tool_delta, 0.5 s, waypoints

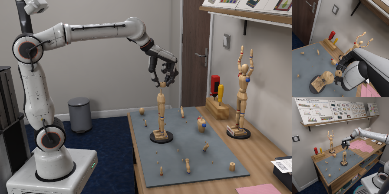R 67 389 1219, 1 100 1, 92 -1 39, 24, tips 22 42 176, 33 87 178, 9 87 177, -15 60 79, -31 59 72. Camera 697, -1 35 94, 100 3 0

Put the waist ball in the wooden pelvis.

R515498509500501500486t501510498i499496499m500494498r500500500l501500500
